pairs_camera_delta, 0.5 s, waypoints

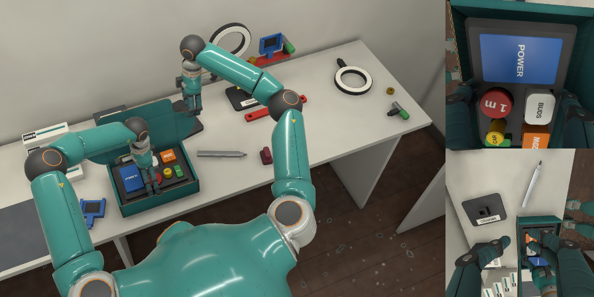R -105 -130 1407, -10 62 78, 38 74 -55, 28, tips 0 -24 144, 12 21 146, -12 21 146. L -248 82 1461, -1 58 81, -39 -75 53, 126, tips 0 71 147, 12 -74 146, -12 -74 146. Base. Camera 1307, 0 -59 -81

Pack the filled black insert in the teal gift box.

R: position x=+0 y=+0 z=-1 grip=+6 thumb thumb_x=+0 thumb_y=-2 thumb_z=+1 index index_x=+0 index_y=+4 index_z=+1 middle middle_x=+0 middle_y=+4 middle_z=+1 | L: position x=+0 y=+7 z=+9 rotation rx=+0.1 ry=+0.0 rz=+0.0 grip=-13 thumb thumb_x=+0 thumb_y=-31 thumb_z=+5 index index_x=+0 index_y=+23 index_z=+6 middle middle_x=+0 middle_y=+23 middle_z=+6 | base forward=+0 left=+0 turn_left=+0.0
